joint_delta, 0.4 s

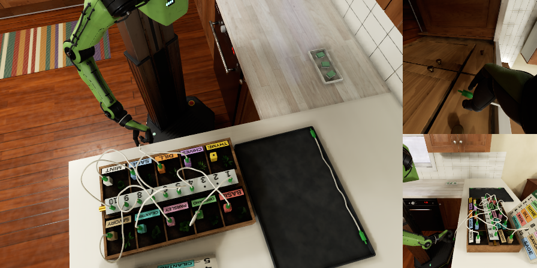R joints -41 25 77 30 -48, 226 -352 809, 70 -47 -54, 56 83 0, 16, tips 15 25 124, 15 69 125, 6 44 74, -10 40 67. Torso joints 876. Base. Camera 766 -473 1934, -32 28 -90, 70 72 -2

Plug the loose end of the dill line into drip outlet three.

R501500498501500493t500505500i500495500m500500500r500500500 B500500500
